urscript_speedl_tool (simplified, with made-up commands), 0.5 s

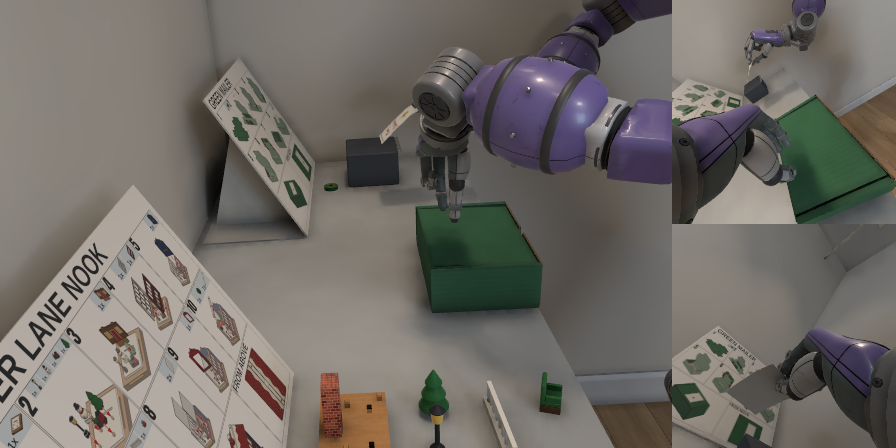R 141 299 1232, -88 40 25, -41 -91 2, 0, tips 15 39 124, 23 50 125, 6 50 125, -10 42 56. L 140 359 855, 3 100 1, 2 0 -100, 28, tips 15 -25 124, 24 -69 125, 6 -69 125, -10 -41 66. Base. Camera 1273, -3 40 92, 100 7 0

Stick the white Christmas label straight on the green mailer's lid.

right: speedl(in_tool([0.206, -0.023, -0.079, 0.00, 0.00, 0.03]), a=5)
right: rq_move(255)
right: set_thumb([0.000, 0.000, 0.000])
right: set_index([0.000, 0.000, 0.000])
right: set_middle([0.000, 0.000, 0.000])
right: set_ring([0.000, 0.000, 0.000])
left: speedl(in_tool([0.000, 0.000, 0.000, 0.00, 0.00, 0.00]), a=5)
left: rq_move(178)
left: set_thumb([0.000, 0.000, 0.000])
left: set_index([0.000, 0.000, 0.000])
left: set_middle([0.000, 0.000, 0.000])
left: set_ring([0.000, 0.000, 0.000])
set_base([0.000, 0.000, 0.000])
